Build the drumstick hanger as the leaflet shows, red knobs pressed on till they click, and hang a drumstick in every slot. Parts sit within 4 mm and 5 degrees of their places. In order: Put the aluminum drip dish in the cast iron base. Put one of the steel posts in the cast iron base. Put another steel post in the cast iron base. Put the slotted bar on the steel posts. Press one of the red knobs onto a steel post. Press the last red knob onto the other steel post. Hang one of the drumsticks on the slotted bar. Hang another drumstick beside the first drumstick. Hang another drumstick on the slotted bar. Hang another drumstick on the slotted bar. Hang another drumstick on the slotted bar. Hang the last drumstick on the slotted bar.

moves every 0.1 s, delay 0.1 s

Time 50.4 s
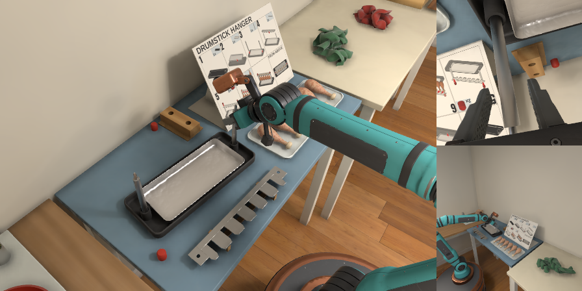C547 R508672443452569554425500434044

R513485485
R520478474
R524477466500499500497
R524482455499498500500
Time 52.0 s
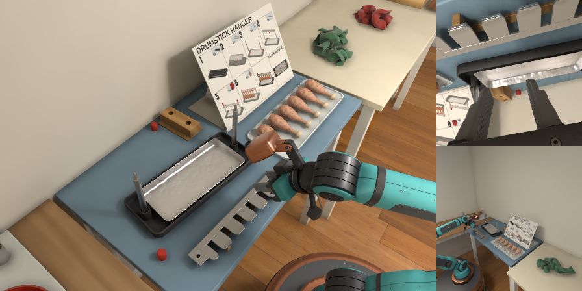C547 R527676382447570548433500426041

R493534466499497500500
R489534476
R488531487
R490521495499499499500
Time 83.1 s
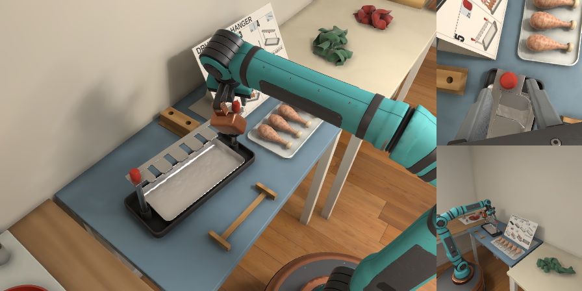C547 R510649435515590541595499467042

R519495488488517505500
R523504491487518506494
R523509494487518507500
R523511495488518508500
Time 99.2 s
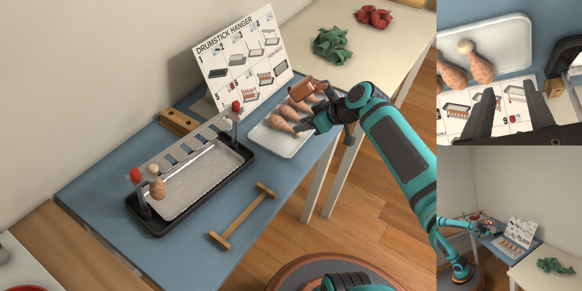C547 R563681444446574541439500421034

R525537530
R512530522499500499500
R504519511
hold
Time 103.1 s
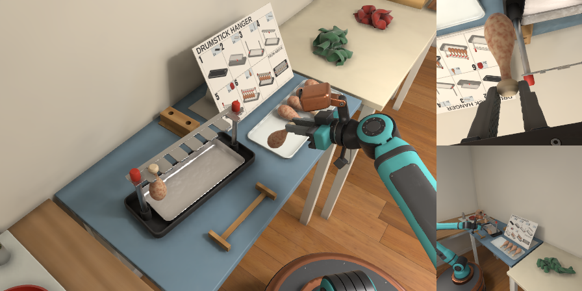C547 R545657418429537560435500424024

R482493474
R484495478500501501500
R484496481499500499500
R484496482
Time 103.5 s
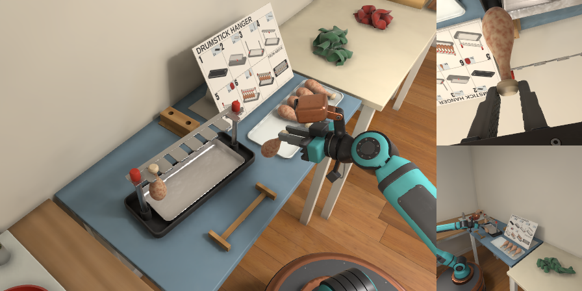C547 R539655408430535562434500425024

R484496482499500499500
R482497483499500499500
R480497484497500497500
R479498486496501496500
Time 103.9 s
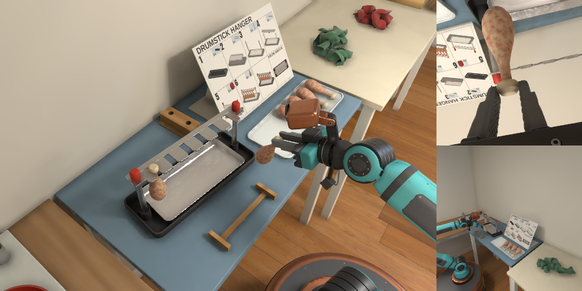C547 R534654403430537562434500425024

R478498486495501495500
R478499487495501495500
R478499486495501495500
R473500485494501493500
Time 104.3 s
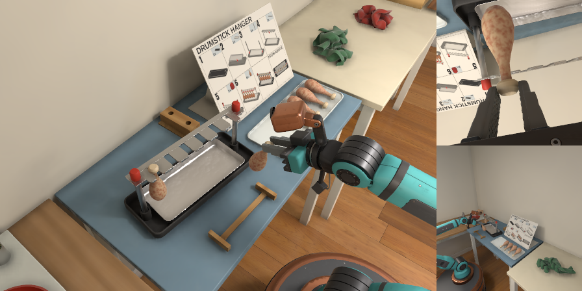C547 R528654398434544560433500426024

R468501483491501491500
R463502483489501488500
R458503481486501486500
R454504480484501483500
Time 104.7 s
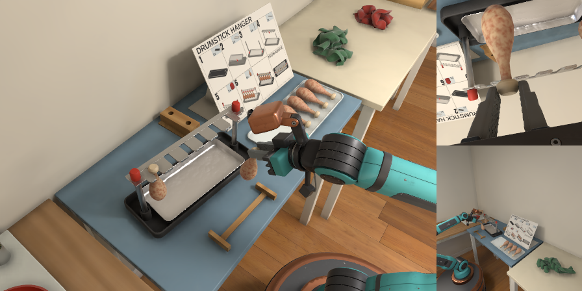C547 R518654393440557556432500427024

R450504478482501482500
R447504478482501482500
R442503477483502483500
R440502477486501486500
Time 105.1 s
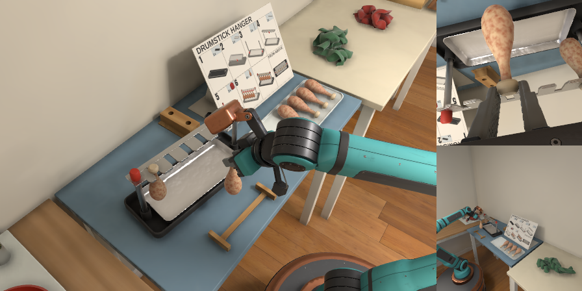C547 R501656386454577545430500428024

R445501480490501490500
R457500485494500494500
R474499491
R489499495
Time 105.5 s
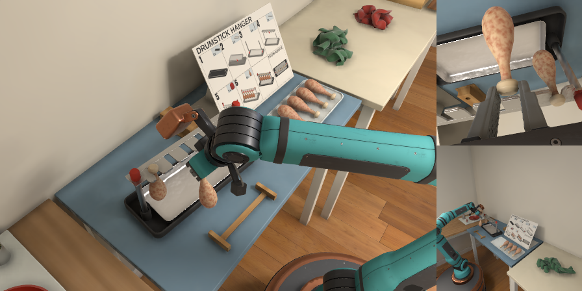C547 R484657380465586536429501429024

hold
hold
hold
R500499501500500501500
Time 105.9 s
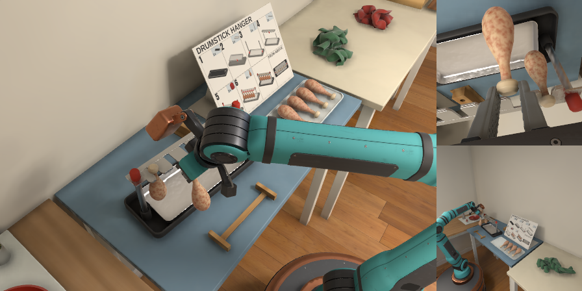C547 R482657379465587536430500429024

R495499505504500505500
R490499511508500509500
R484499516513500513500
R481498519515500515500
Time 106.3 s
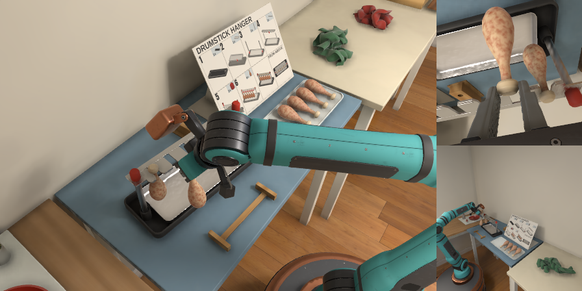C547 R479657382458581541430500429024

R479499520512500512500
R479500521
R479501521503500503500
R481502520
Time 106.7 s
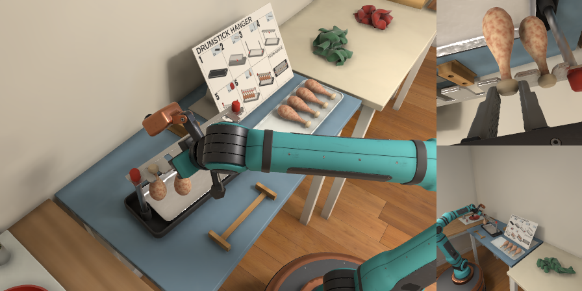C547 R472657389450571549430500429024

R485504516
R490506511
R494505506
R498503503501500501511
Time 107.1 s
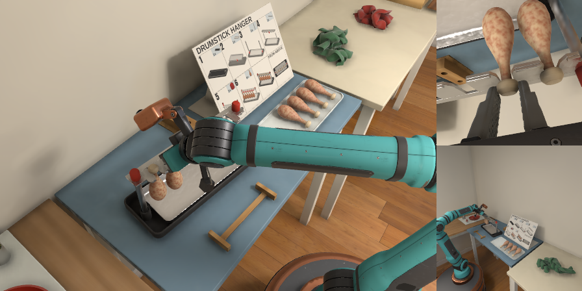C547 R468659394450571550430500429024

hold
R501499499500500500500
R501499499
hold
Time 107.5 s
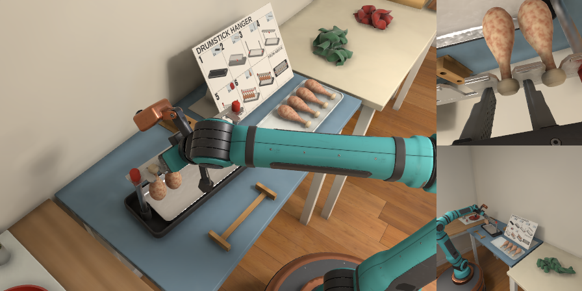C547 R467659394450571550430500429035

hold
hold
R505488496
R510477493
R523470495
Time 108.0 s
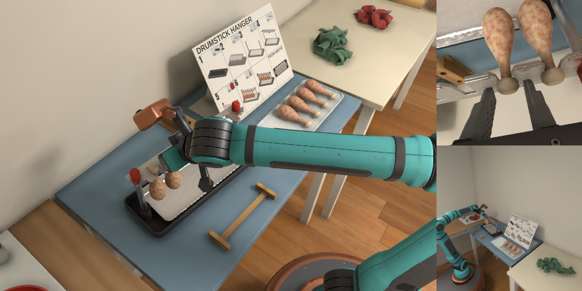C547 R468657393450571550430500429035

R535471501
R549480512500499500500
R557490522500498500500
R562500529
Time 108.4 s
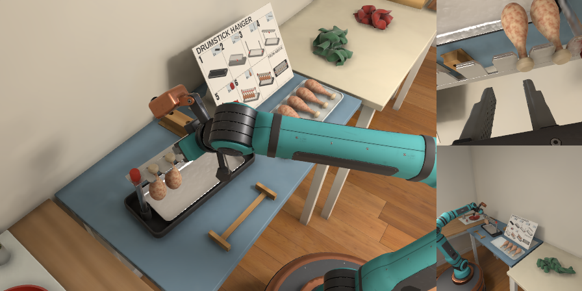C547 R484649397449571549431500428035

R562505532501498500500
R560509533
R558511533501498500500
R554512532
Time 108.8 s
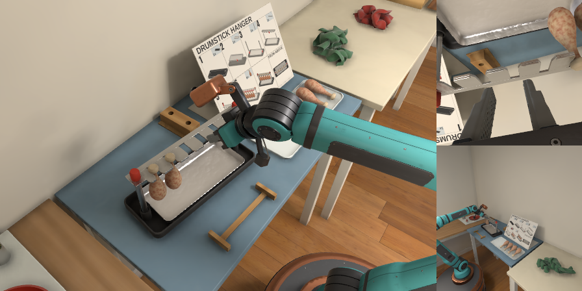C547 R504653408448571548432500426035

R551513530500499500500
R549514529500499500500
R547514529
R546514529500499500500
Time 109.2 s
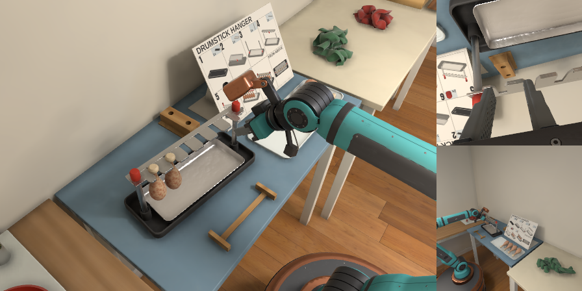C547 R518657417446570547434499425035

R545515530500499499500
R544515530500498499500
R544516530
R544517531500499499500
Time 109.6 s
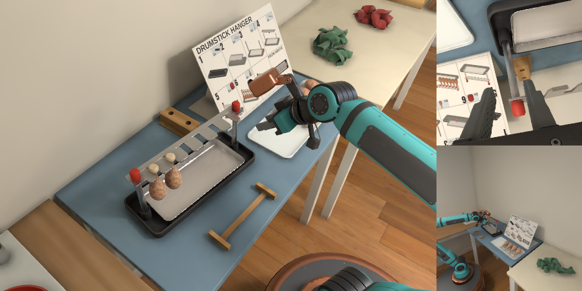C547 R533662427445571545435499424035

R545518531500499498500
R547520533499499498500
R549521534499499498500
R551522536499499498500
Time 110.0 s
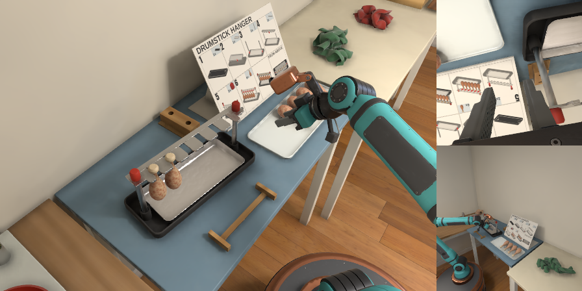C547 R548668437446571544437499423035

R553523538499498498500
R554526539498498498500
R554528541498498498500
R551531541
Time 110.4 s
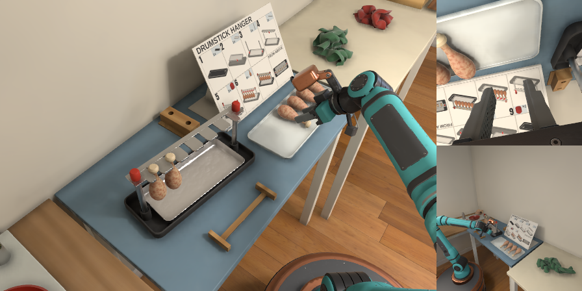C547 R565676450446573542439499421035

R547535541499499498500
R538537538
R524537531
R511529521
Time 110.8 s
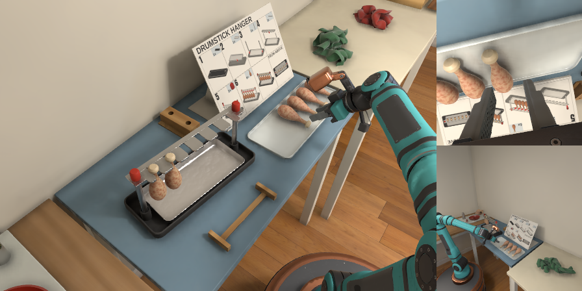C547 R578688463446574541439499420035

R503518510500500499500
R501507503
hold
hold
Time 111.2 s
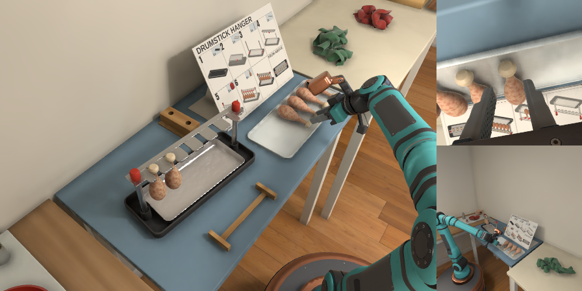C547 R579692466447574541439500420035

hold
hold
R500499499
R499499499
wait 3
R497507502
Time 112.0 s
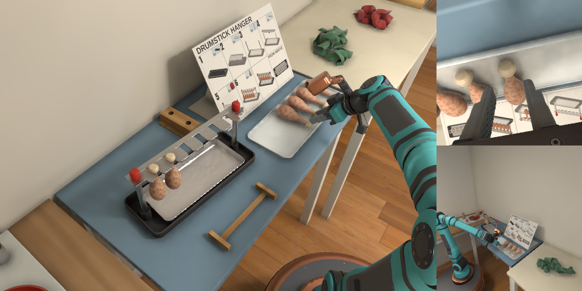C547 R578692466447574541439500420035

R494515504
R491522507
R490522507500500500497
R491519506500500500496
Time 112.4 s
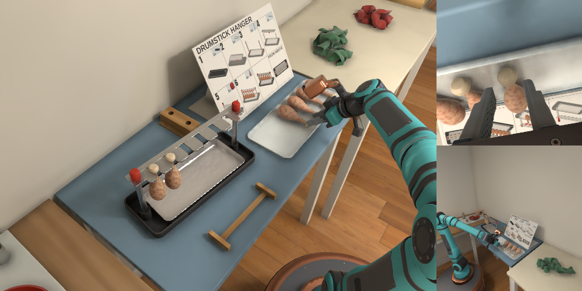C547 R576698468447574540439500420033

R493516505
R495510502500500500497
R498504501
R500500500500500500497
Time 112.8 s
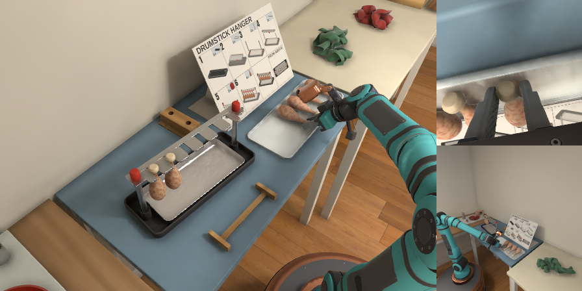C547 R574703469447574540439500420028

hold
R501499499500500500497
R500499499
hold
hold
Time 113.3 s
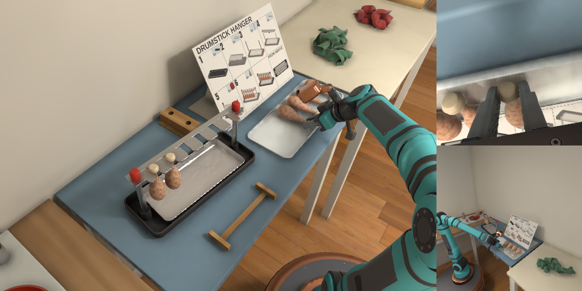C547 R574703469447574540439500420023

R500487499501500501500
R500475499502500502500
R501462499502500503500
R501456499502500503500
R500452499502500503500
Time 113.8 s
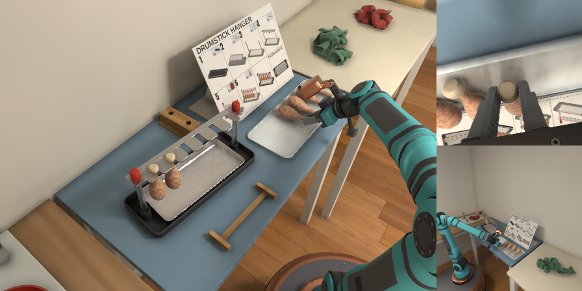C547 R574695469445573541439500420023

R499451498503500503500
R496448493503500503500
R492447484503500504500
R485448471505501506500
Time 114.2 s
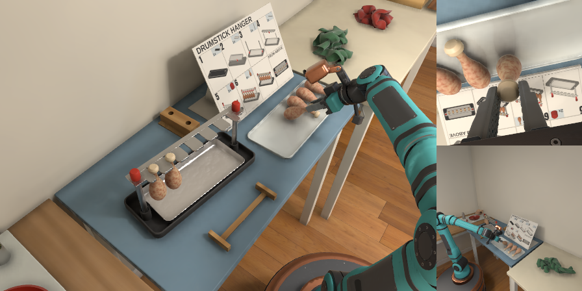C547 R573679468443570543439500421024

R478451459507501508500
R473456450509502511500
R470460445511502513500
R468465443512502515500
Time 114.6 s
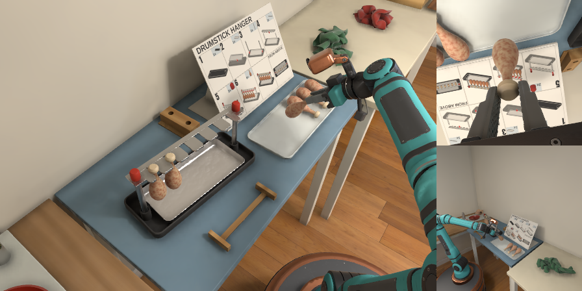C547 R566663455438561549438500421023

R468468441512502515500
R467471441511502514500
R468474441509502512500
R470480448506502508500
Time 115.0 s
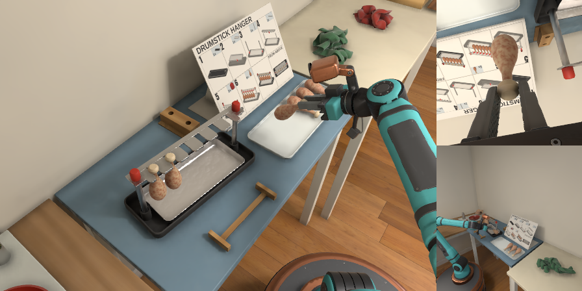C547 R555653436431543558436500423023

R473486455503502504500
R476490461
R477494468499501499500
R478497473497501497500
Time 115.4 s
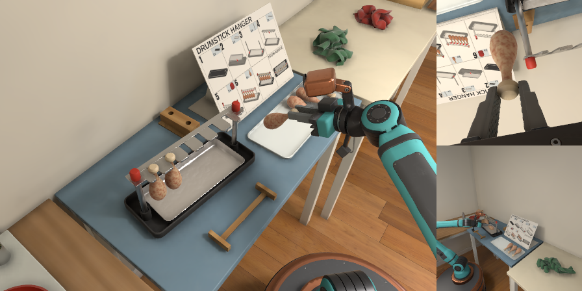C547 R546648421430538561434500425023

R479499479496501496500
R479500481496500496500
R479500481496500496500
R477500482495500495500
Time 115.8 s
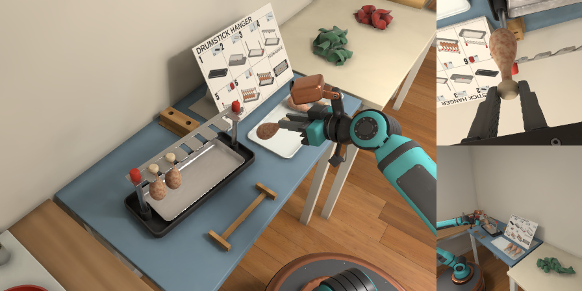C547 R538649412433544560433500426023

R476501483495501494500
R475502485494501494500
R475503485493501493500
R474503485493501493500
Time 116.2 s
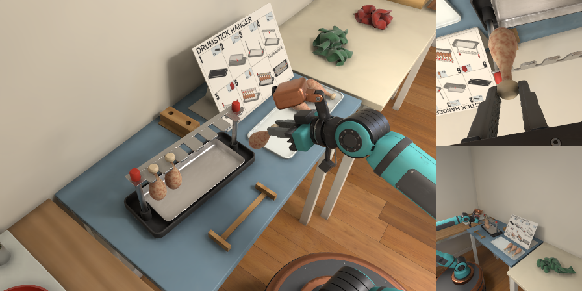C547 R531649407437552558432500427023

R471505484491501491500
R467506482490501490500
R462507481488501488500
R454509478486501486500
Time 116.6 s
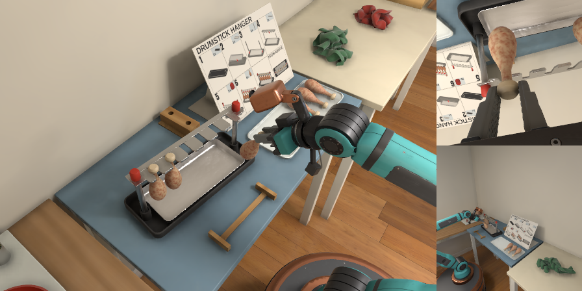C547 R522651401444564553431500428023

R447510475485501485500
R440511473485501486500
R439510474488501488500
R447509478492500492500
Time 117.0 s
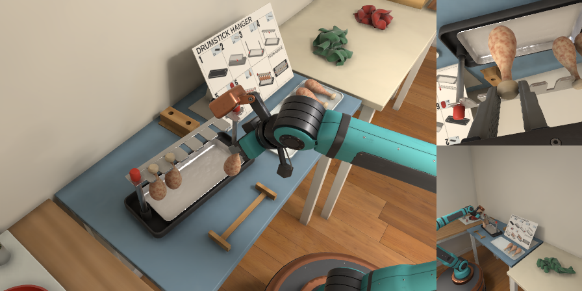C547 R505654393457580543430500429023

R459506484495500496500
R477503490
R490500495
hold
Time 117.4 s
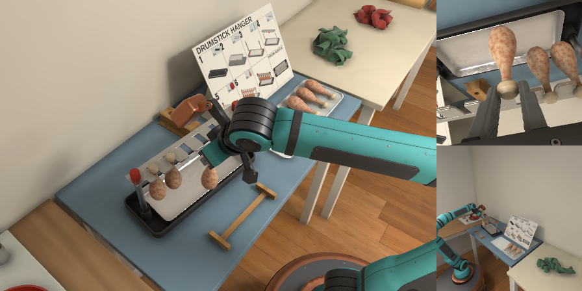C547 R492657388462584538429500429023

hold
R494500507
R487500514
R479501521
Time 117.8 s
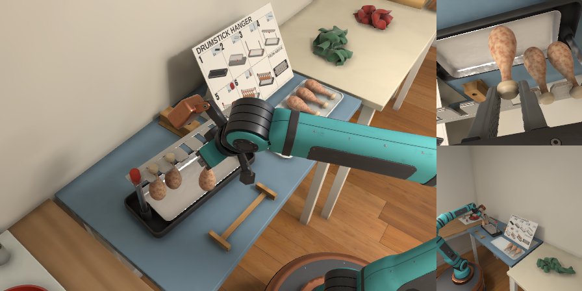C547 R490657390461584538430499429023

R476501523
R477501523
R479501520
R482501518501500500500
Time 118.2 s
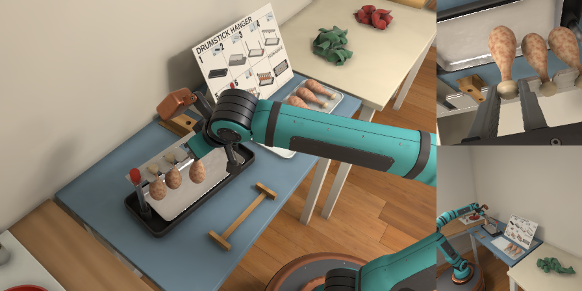C547 R483657397462584537430499429023

R484502516
R488504513
R492506509
R496504505
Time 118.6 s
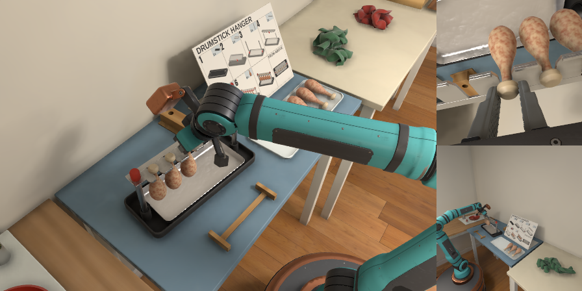C547 R477659402462584538430500429023

R499502502500500500511
hold
hold
R501499499
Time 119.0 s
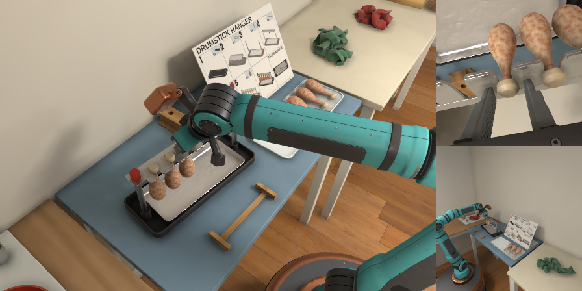C547 R476660403462584538430500429034

hold
hold
hold
hold
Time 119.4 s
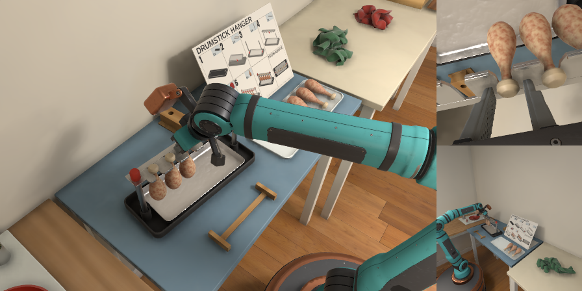C547 R476660403462584538430500429034

hold
R505488495
R511477493
R523469495
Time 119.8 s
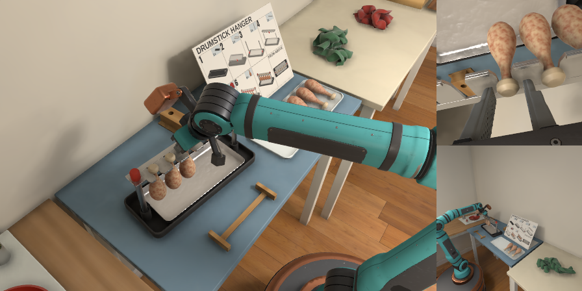C547 R478656402462584538430500429034

R536471503501499501500
R549481514502499502500
R558490524504498503500
R562500531505499504500
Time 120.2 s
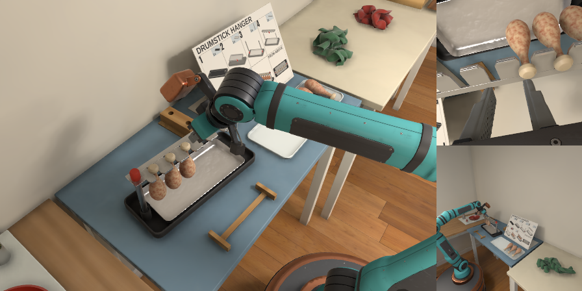C547 R491650405460583539431500428034

R562505534505499505500
R559509535505499505500
R556510534505498505500
R552511533506498505500
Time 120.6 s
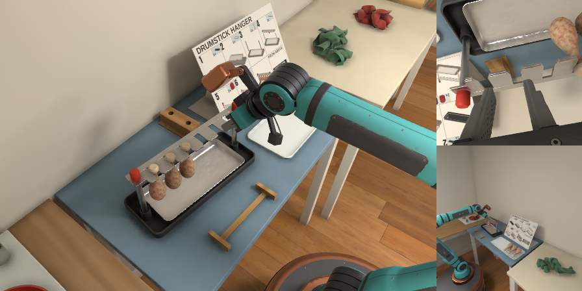C547 R511652417454578542432499427034

R550512532505499505500
R548513532505499504500
R548514532504499503500
R547514532504499503500
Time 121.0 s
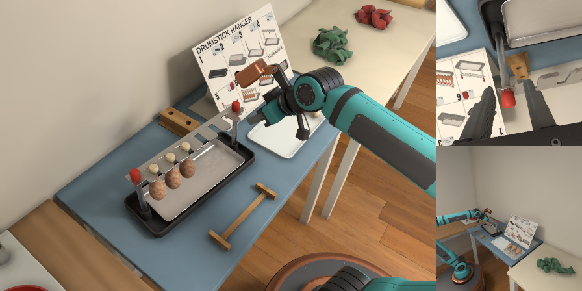C547 R527657428449573545434499425034

R547515533503499503500
R548516533503499502500
R549518534502499501500
R551519536501499500500
